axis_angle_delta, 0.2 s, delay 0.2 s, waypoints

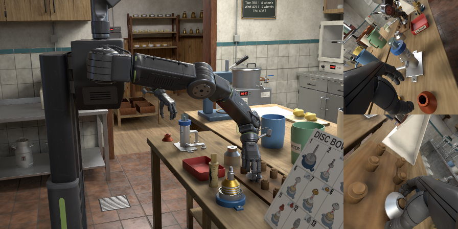R 574 -156 33, 0 0 -100, -17 -98 0, 62, tips 13 2 105, 20 76 106, 5 77 106, -8 34 55, -18 33 50. L 320 423 121, 0 0 -100, -71 71 0, 44, tips 13 -11 105, 20 -68 106, 5 -68 105, -9 -34 56, -18 -33 50. Base. Camera 157 -1349 546, 10 97 -23, 99 -11 -2

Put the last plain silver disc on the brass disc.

right position: 0.0 -0.1 0.1; gripper: 4.1; thumb: 0.0 0.8 0.0; index: 0.0 -0.6 0.0; middle: 0.0 -0.6 -0.1; ring: 0.0 0.0 -0.1; little: 0.1 0.0 -0.1
left position: 0.0 0.0 0.0; rotation: 0.04 -0.10 0.99 0.5; gripper: 4.5; thumb: 0.0 0.0 0.0; index: 0.0 0.0 0.0; middle: 0.0 0.0 0.0; ring: 0.0 0.0 0.0; little: 0.1 0.0 0.0
base: 0.0 0.1 0.0
